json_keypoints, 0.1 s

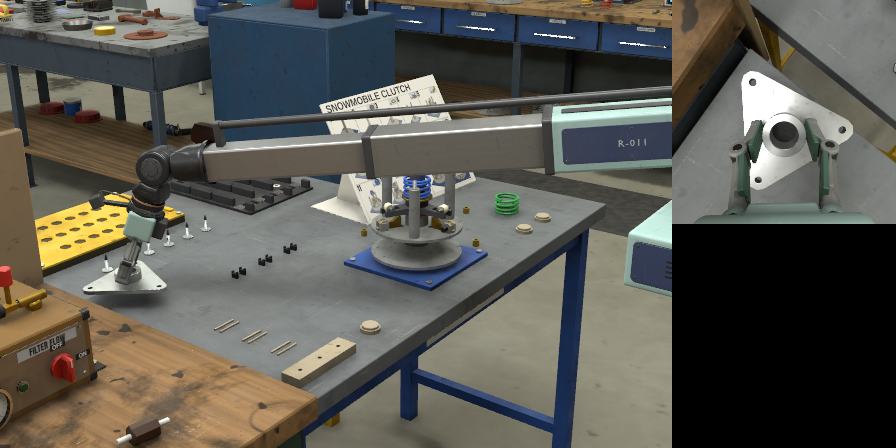R 1037 481 58, 28 24 -93, 64 -77 0, 51. Base. Camera -333 1516 795, 59 -72 -36, -78 -62 -2
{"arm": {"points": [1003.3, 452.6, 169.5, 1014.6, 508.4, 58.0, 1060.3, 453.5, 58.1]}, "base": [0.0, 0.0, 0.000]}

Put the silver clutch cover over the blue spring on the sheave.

{"arm": {"points": [982.1, 421.5, 212.8, 994.7, 472.4, 100.9, 1034.8, 429.1, 101.3]}, "base": [0.0, 0.2, 0.000]}
